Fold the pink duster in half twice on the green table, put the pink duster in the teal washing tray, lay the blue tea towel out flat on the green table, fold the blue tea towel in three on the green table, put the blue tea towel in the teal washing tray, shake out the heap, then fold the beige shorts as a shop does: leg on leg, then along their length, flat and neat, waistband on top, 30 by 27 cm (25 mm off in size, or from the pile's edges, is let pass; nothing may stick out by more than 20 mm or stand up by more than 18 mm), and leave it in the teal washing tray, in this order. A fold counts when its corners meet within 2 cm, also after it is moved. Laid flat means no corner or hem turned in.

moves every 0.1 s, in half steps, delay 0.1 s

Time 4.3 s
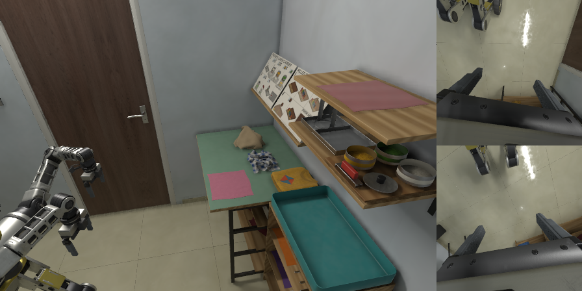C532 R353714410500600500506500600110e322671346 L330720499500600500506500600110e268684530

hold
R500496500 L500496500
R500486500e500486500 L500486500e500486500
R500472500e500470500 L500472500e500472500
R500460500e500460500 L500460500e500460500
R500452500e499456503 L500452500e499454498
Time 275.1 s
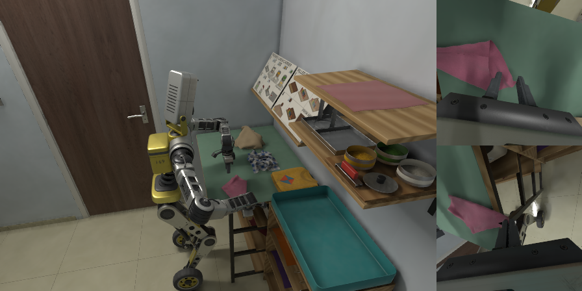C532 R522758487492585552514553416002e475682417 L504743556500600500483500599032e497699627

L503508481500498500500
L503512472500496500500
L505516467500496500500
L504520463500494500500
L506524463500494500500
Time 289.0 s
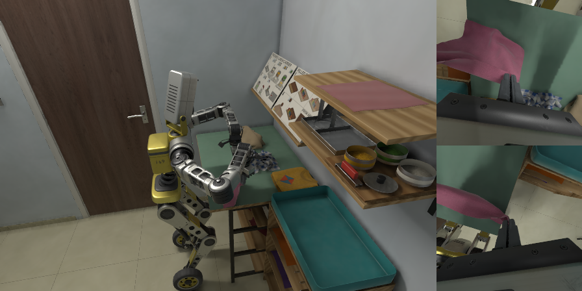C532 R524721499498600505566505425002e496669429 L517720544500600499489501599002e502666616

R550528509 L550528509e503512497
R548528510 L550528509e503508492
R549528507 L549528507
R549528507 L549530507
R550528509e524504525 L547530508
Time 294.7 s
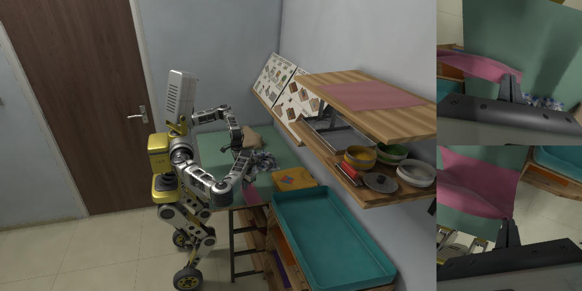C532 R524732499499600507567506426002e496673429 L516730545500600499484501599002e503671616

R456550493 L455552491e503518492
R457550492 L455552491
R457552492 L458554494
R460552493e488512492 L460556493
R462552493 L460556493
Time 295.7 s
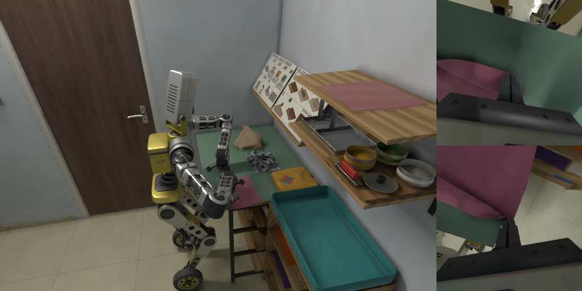C532 R503759495498600507567506426002e489683424 L495759541500600499484501599002e504686612

R493512499 L493514499
R497504499
hold
hold
hold
R496500500497500503500 L494502501501500506500
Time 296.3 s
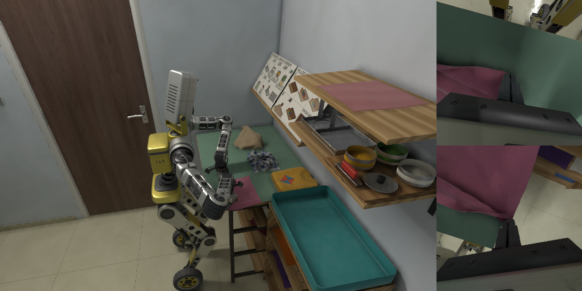C532 R501761495499600507567506426002e489684424 L494761541500600499484501599002e504688611

R490500498494502507500 L487502501498500512500
R484500498492506512500 L478504501496500517500
R477498497490508517500 L472502501496500521500
R474498496490506517500 L470500500498500525500
R475498498490506517500 L470500500497500523500
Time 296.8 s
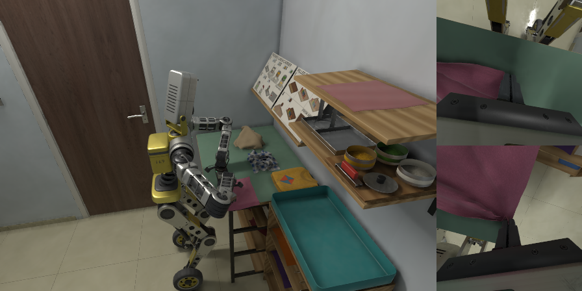C532 R497761495488599501563508423002e491684426 L489761541486599496484501599002e503691613

R480500498491506515500 L476500500497500519500
R486500497493504509500 L485500500498500512500
L491502500
Le502496499
hold
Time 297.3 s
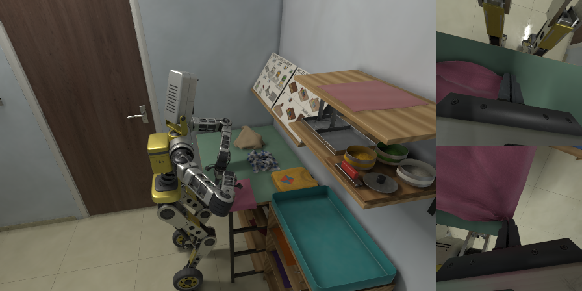C532 R493761494480598497559510420002e495685428 L484761540475597495484501599002e502694614

R500500500
hold
hold
R498502505e509494505 L499502507
R496502511499500503500 L497502512
R494502516499502503500 L494502520
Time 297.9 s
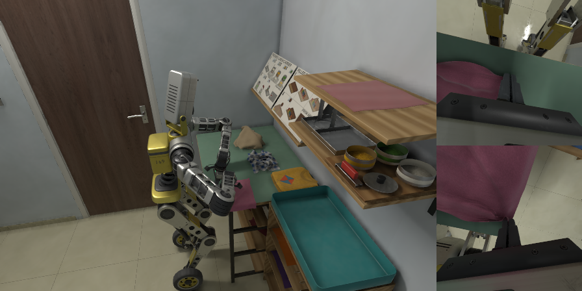C532 R493761495479598497559510420002e495684428 L484761541475597495484501599002e502693614

R490502522499504503500 L491502524
R489502524 L490502526501500502500
R491502524499504503500 L491504526
R492504523 L491504526
R492504521499504503500 L491502526
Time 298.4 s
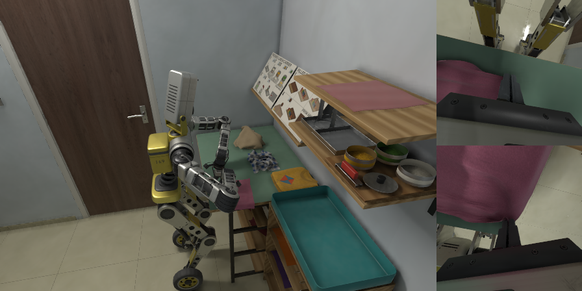C532 R490761501477597496557510418002e501686433 L482762547474597495484501599002e501693620

R493502518 L494502522
R496502511 L496502515
R498504505 L497502508
hold
R500502500
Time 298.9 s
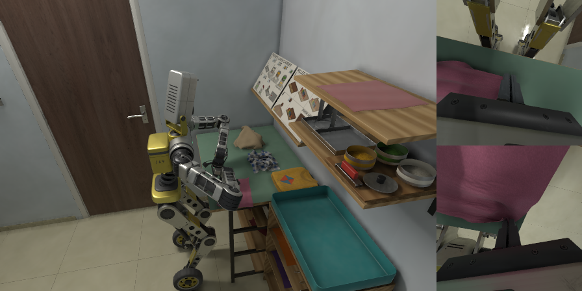C532 R489761504476597496556511418002e504687437 L480762551475597494484501599002e499693624

hold
R502502499500502500510 L501500502500500500507
R500502496500502500508 L500502504
R498500494500500500516 L499502507502500499518
R496498491 L498500510
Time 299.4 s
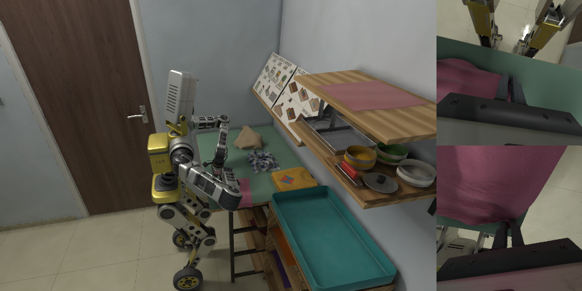C532 R489761504476597497555511417012e504687437 L480762552475597495484501599022e499693625

R496500486500500500509 L499500513500500500506
R497500488 L497502514
R499500492 L498502510
R499500494
L500502504
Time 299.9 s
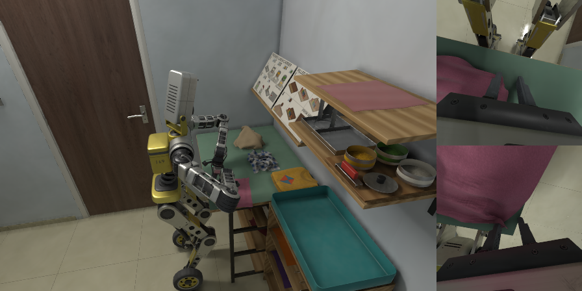C532 R488761501476597497555511417036e502687434 L480762555475597495484501599032e498692628

hold
L501500502
hold
R501490502497504499500 L500492500
R503474501497512499500 L500476500501500497503
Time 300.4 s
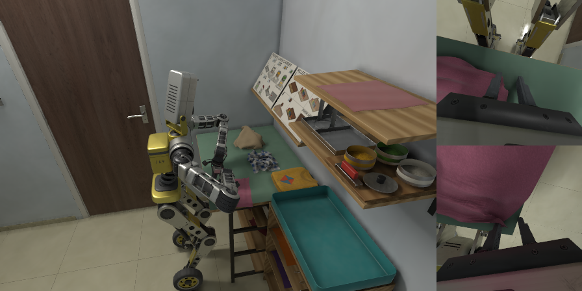C532 R488761501476597496555511417036e501687434 L480762555475597495484501599032e498692628

R504462500496518500500 L500462500501500493500
R504454500493526499500 L498454501501500493500
R507458501492530497500 L501456502501500493500e504464500
R510466502494534496500 L503464501
R510472502496536495500 L504472498501500497500
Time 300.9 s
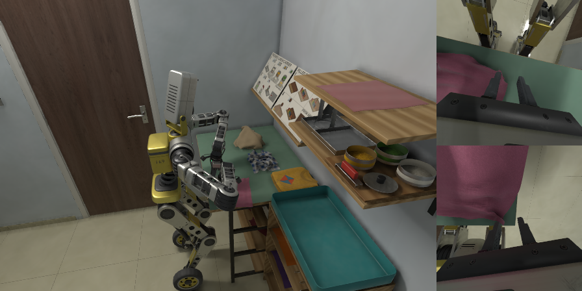C532 R490750501477597496535505406036e501682433 L480752556480598496484501599035e499685628

R512476503496536495500 L506474499501500497500
R514478503494534496500e500484500 L508476499501500497500
R514480503494534496500e502484499 L510478498500500496500
R514484503494534496500e502490499 L511482500
R516484502494536496500e497490499 L511484500501500497500
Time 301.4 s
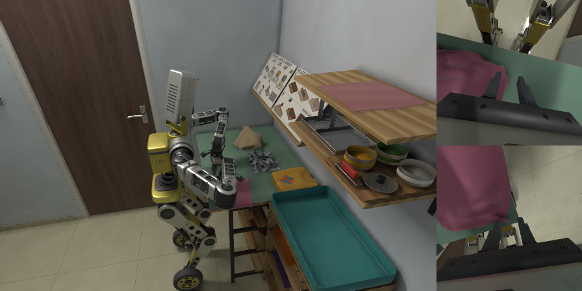C532 R493744502481598499502499400036e499679432 L482745555483599496484501599035e499680628

R517484504496536495500 L514484498
R517486504495534493497 L514484498501500497497
R516488502493534494500 L514486498500500496500
R517488504494536496500 L514488498500500496500
R517488504496536495500 L514488498
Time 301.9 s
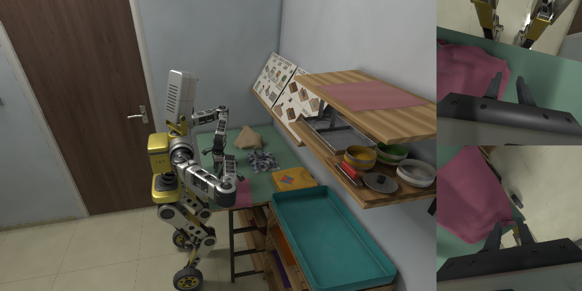C532 R498740503485599499468495405033e499677432 L485741555486599497484501599032e499677628

R518490501496534495500 L514488498501500497500
R518490501494534496500 L513488499500500496500
R516490502493536494500 L510488498
R515490504496536495500 L510488498501500497500
R517490504498534494500 L510488498500500496500
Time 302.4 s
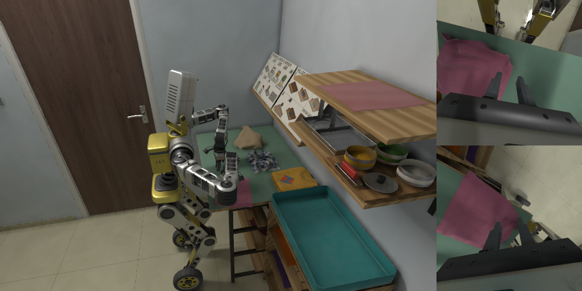C532 R502737503489599499438492422033e500675433 L489737554489599497484501599032e499675628

R517490504498534496500 L510488498500500496500
R515490504498536496500e501488502 L510488498500500496500
R515490504498536496500 L509488496
R515490504498536496500 L509490496501500497500
R516490506498536496500 L509490496502500495500
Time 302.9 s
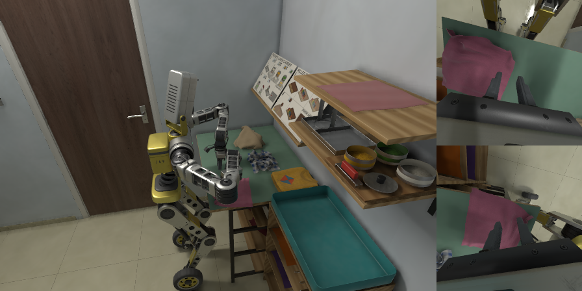C532 R507734504493600500415494447033e501673433 L492734554492600498484501599032e499672627

R516492506498536496500 L509490496
R516492506498536496500 L509490496500500496500
R516492506498534496500 L510490498500500496500
R514492507498534496500 L509490496500500496500
R514494507500536496500 L509492496
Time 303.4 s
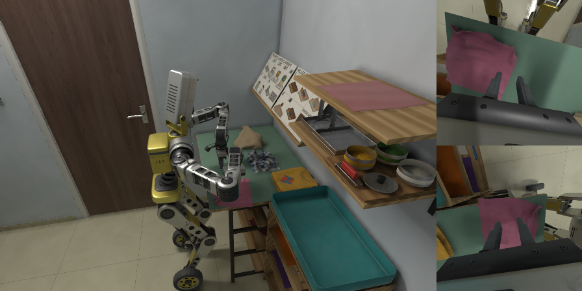C532 R511732506496600500402497479033e502672435 L494731553497600499484501599032e500670625

R516494506500534496500 L507494497501500497500
R513496505498530496500e506488508 L506494498500500496500
R511496504498524496500 L506496498
R508498503499518498500 L504496498501500497500
R505498502500510500500
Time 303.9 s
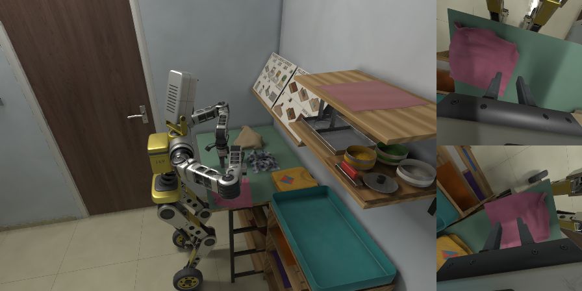C532 R514731508500600500400500507033e503670436 L496730552500600499484501599032e500669624

R501500502500504500500 L501500497
hold
hold
hold
B495500500
B482500500
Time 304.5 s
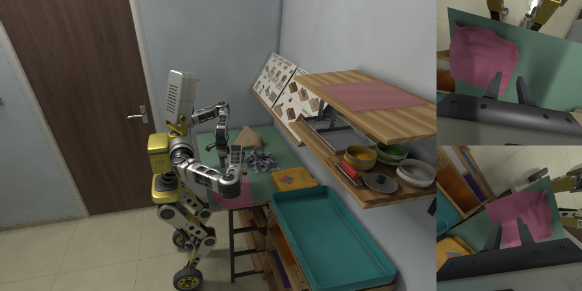C532 R515731508500600500401500510033e504670437 L496729551500600499484501599032e500668624

B466500500
B455500500
R497498499 B451500500
B456500501
B468500501
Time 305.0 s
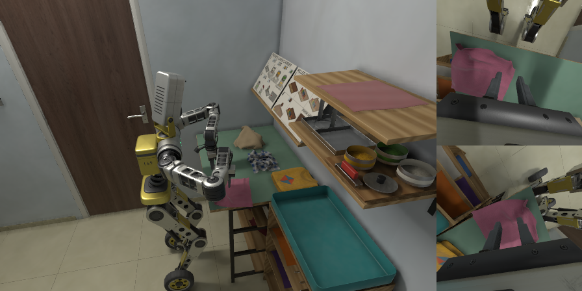C532 R497731505500600500400500510033e486670434 L478729548500600499484501599032e482668621

B485500500
hold
hold
hold
hold
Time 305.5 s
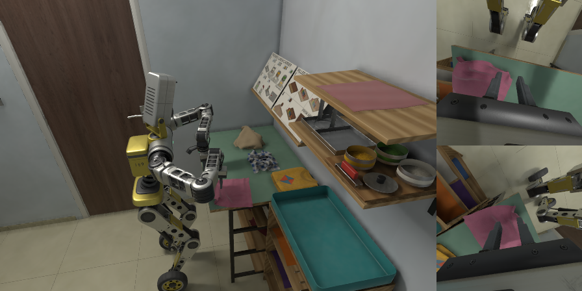C532 R489731504500600500400500510033e477670432 L470730547500600499484501599032e474668619

hold
hold
R499506503500506500500 L504506500500506500497
R499512503500514500500 L508512503500514500494
R500518504500518500500 L513518505500520500500
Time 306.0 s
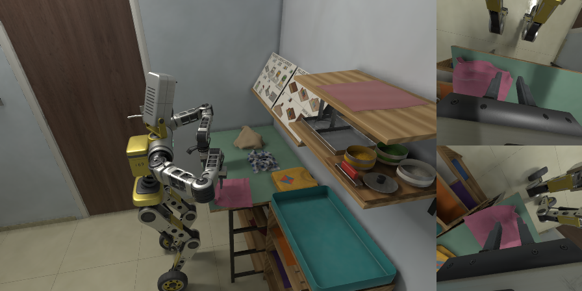C532 R488731504500600500401500513033e478670433 L470730547500600499487501599025e474669619

R498522505500522500500 L516522506500524500496
R496524506500526500500 L518526505500528500500
R497526508500528500500 L518526505500530500497
R498526510500530500500 L518526505500530500500
R499526507500530500500 L520526506500530500496
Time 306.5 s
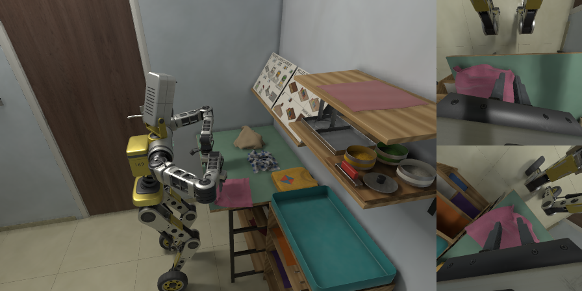C532 R488738506500600500407500536033e480673434 L475737549500600499512501599019e474673621

R498526505500530500500 L520528506500530500500
R497526508500528500500 L518528507500530500496
R498526510500528500500 L518526507502530499500
R497526508500530500500 L520526506502530499500
R498526505500530500500e507508506 L519528505500530500500
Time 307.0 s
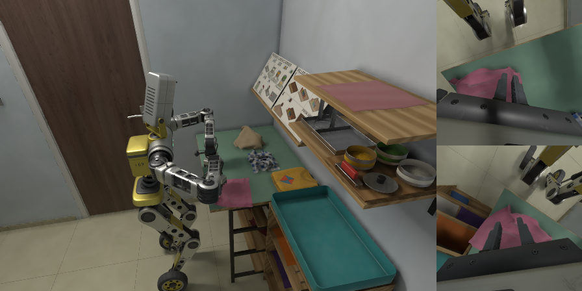C532 R487745508500600500420500561033e482676437 L480744551500600500540500592011e473677622

R499526507500528500500e507508506 L518526505499530498496
R499524507500524500500e507510506 L516524506500526500500
R498522505500522500500e507508506 L515520504500522500500
R498516505500518500500e503506503 L512514503500518500500
R500510504500512500500 L508512503500514500500
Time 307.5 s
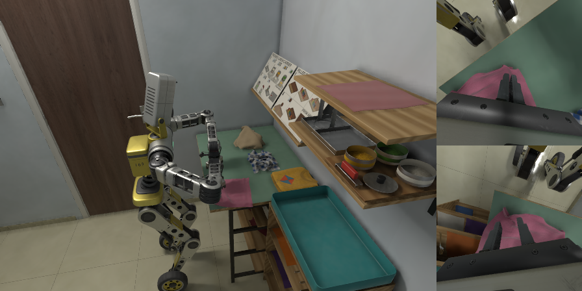C532 R487752509500600500437500578033e484679439 L485751552500600500562500579003e473681622

R501504502500506500500
R500502500 L500502500
hold
L500500500
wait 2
R500502500500504500500 L499504498
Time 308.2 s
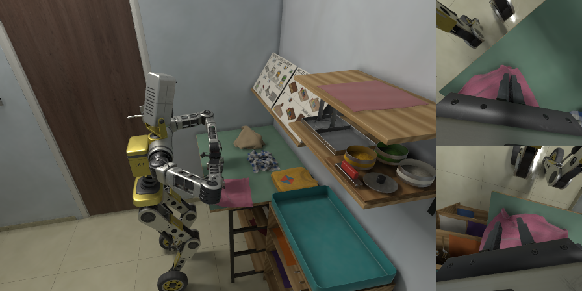C532 R487753510500600500441500580033e484680440 L486752552500600500565500576003e473682622

R500504500500506500500 L497510497
R500506500500508500500 L497516497
R500508500500512500503 L496518495
R499512498500514500500 L496520495e502504495
R499516498500516500500 L496522495
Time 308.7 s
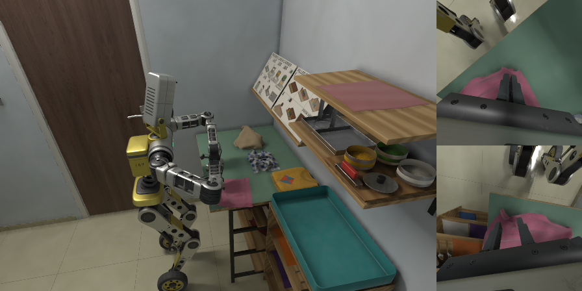C532 R486754510500600500447500585036e484681440 L485755551500600500565500576003e474684621

R502518499500518500500 L497522497
R500520500500518500500 L498522496
R500522500 L499520498
R500522500 L500518500
R500520500 L500514500
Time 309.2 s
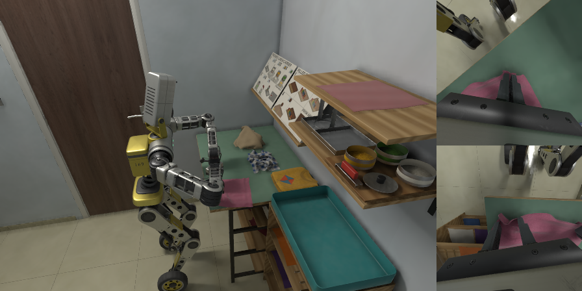C532 R487760510500600500458500591036e484684441 L484761551500600500565500576003e474686619

R500518500 L500510500500500500497
R500514500 L500508500
R500510500 L500506500500500500506
R500506500
hold
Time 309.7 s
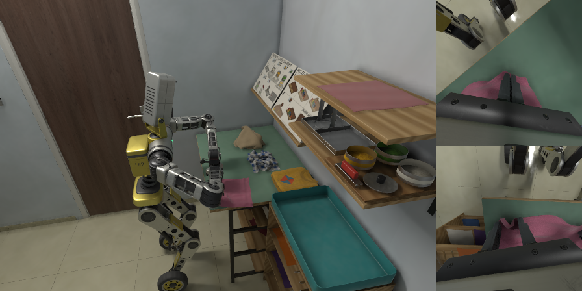C532 R487763510500600500458500591036e485686441 L484763551500600500565500576001e474687619

R500506500500502500500
hold
hold
hold
hold
R500500500
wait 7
R500504500500500500503 L502506499
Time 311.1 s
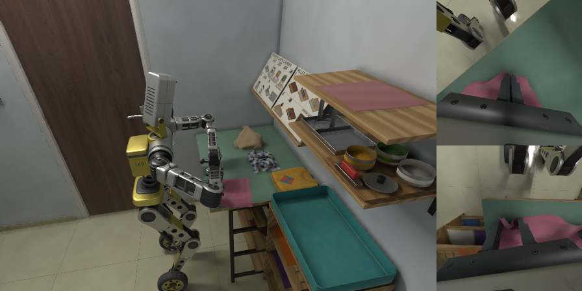C532 R486763509500600500459500591036e485686441 L484763551500600500565500576001e474688619

R501506502500500500507 L504506498
L505506496
R500506500501500502505 L508506492
L509506490
R500506500500500500506 L509506490
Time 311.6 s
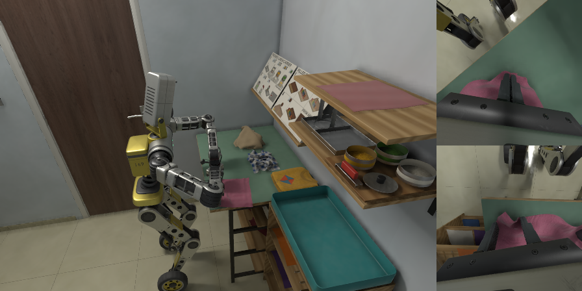C532 R486763510500600500459500591047e485686441 L485763550500600500565500576001e474688618

L507506491
R500506500500500500505 L507506491
R498506501 L509506490
R498506501500500500505 L508506488
L508506488
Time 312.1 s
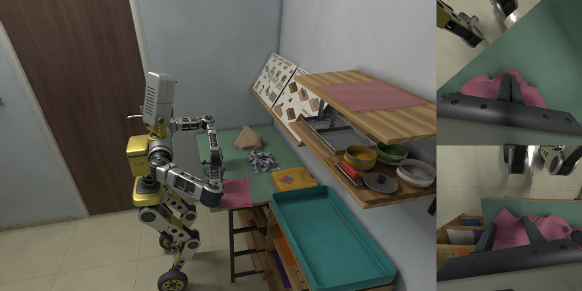C532 R486763510500600500459500591062e485686441 L487763548499600501565500576001e475688616

R498506501500500500505 L509506490
L507506491
L507506491
L508506492
L506506493
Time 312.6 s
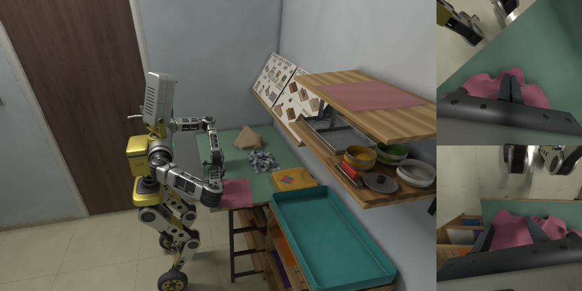C532 R486763510501600500459500591066e485686441 L488763546499600501565500576002e476688614

hold
R497506499499500503503
R498506501499500503503
hold
hold
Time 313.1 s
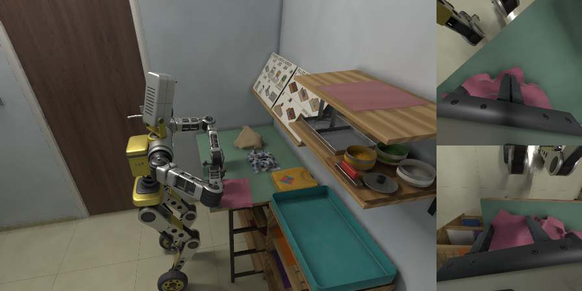C532 R486763510500600500459500591069e485686441 L488763545499600501565500576001e476689613

R500506500500500500497
hold
R499506498
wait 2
L501506502
R499506498500498500503 L499506507
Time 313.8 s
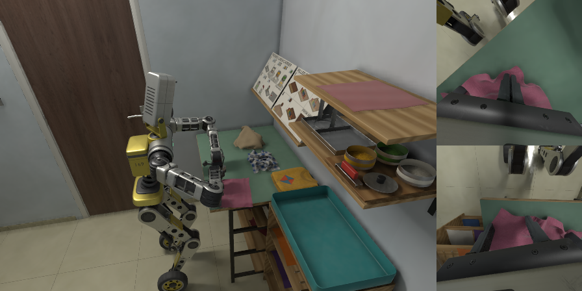C532 R486763510500600500459500591066e485686441 L488763545499600500565500576002e476689613

L497506512499498498500
L493506518500496500500
L491506524
L491506524502496499500
L491506524502496499500
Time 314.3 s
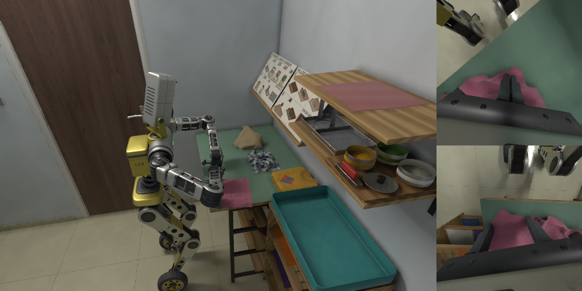C532 R486763510501600500459500591068e485686441 L487763548500600499563501577002e475688617

L491506524503496501500
L491506526
L490506526503496501500
L490506526
L491506524500496500500
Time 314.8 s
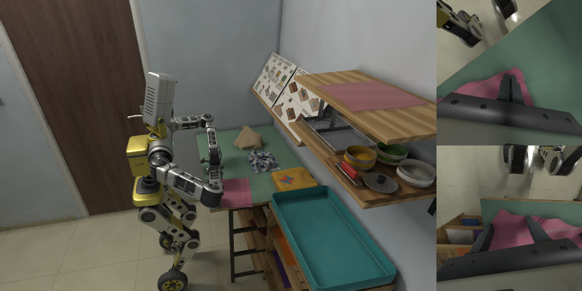C532 R486763510501600500459500591068e485686441 L485763554500600499560500580002e473688622

L492506521
L492506521503498501500
L493506518
L494506516503498501500
hold
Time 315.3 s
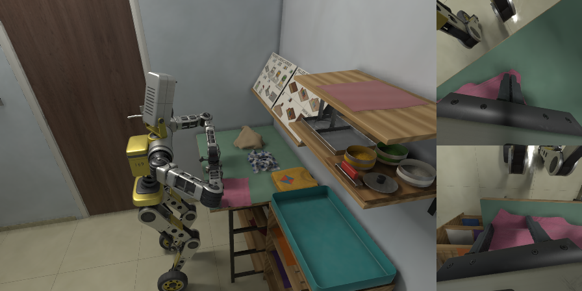C532 R486763510501600500459500591069e485686441 L483763558500600499559501581002e471688626

hold
L498506505
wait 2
R499496498499500503497 L498496505503500501506e502490499
R499486498499502503494 L498488505503500501508e502486499
R502476499500506500500 L500478500500494500500e501484502
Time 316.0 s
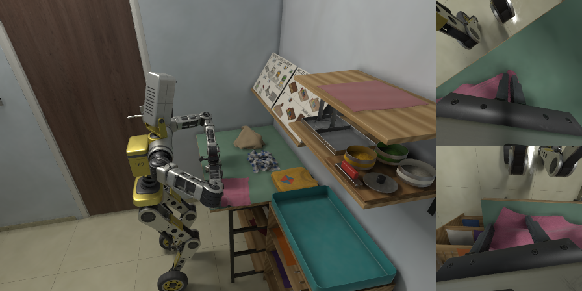C532 R486762510499600500459500591063e485686441 L483762559500600500558500581010e470687627

R501472502499510498493 L500472500500486500505
R500472500500516500500 L500472500500480500500
R498474501500522500493 L500474500500474500505
R499478503500524500500 L499476498500470500500
R499480503500524500494 L500478500500470500505
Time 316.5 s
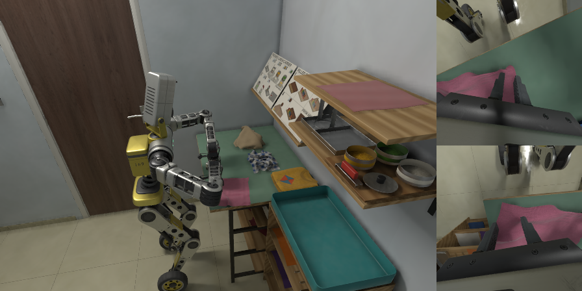C532 R486755510500600500472500596049e484683440 L482755559500600500543500590020e470683628

R500482504500526500500 L500482500500472500500
R498484505500526500494 L501486497500472500504
R496490506500522500500 L501490497500474500500
R497494503500518500500 L499494498500478500500
R497496503500514500500 L499496498500482500500
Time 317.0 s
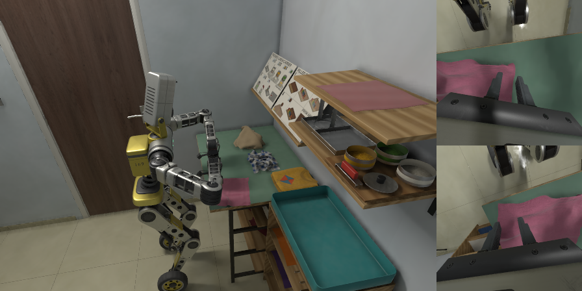C532 R485751511500600500495500600037e485682441 L483751559500600500518500598029e470682628

R499498503500510500500 L499498498500486500500
R499500503500506500500
R500502500500502500497 L500500500500498500503
hold
hold
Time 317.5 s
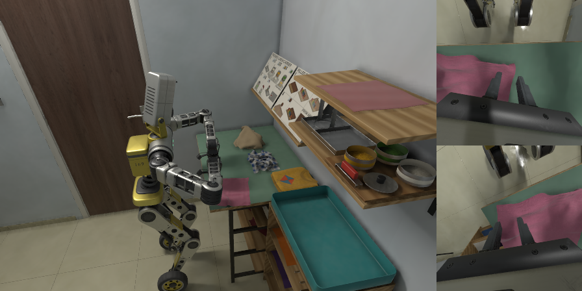C532 R485751512500600500501500600034e485682441 L482750558500600500509500600032e470682628

R500500500 L500502500
hold
hold
hold
R499504498500494500495 L506504498500504500494
R500510496500486500485 L511510495500508500484
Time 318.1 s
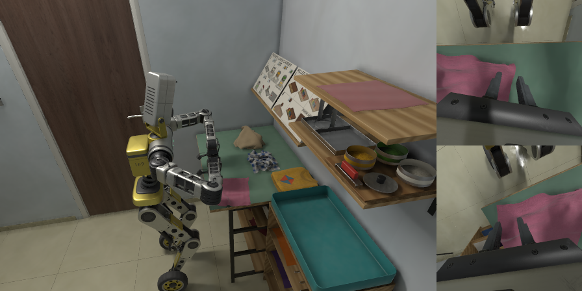C532 R485751512500600500501500600034e485682441 L483751558500600500510500600028e470682628

R499520494500476500500 L516518491500512500500
R499526494500470500490 L520524491500514500492
R499528494500470500500e499504498 L517528493500516500500
R500530496500470500500 L511530495500516500500e504512489
R499532498500476500500 L508534499500512500500e504508489
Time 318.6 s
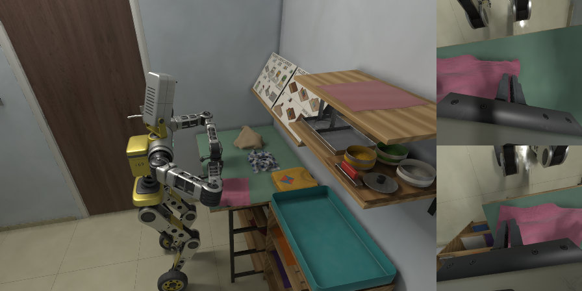C532 R485757510500600500477500597007e484684440 L487757556500600500522500597006e471685625

R499532498500484500500 L506534499500508500500e501514493
R500526500 L502526499e500514496
R500518500500498500503 L502516499500500500503
R500510500500500500503 L500508500500500500503
R500506500500500500497 L501504502500500500497
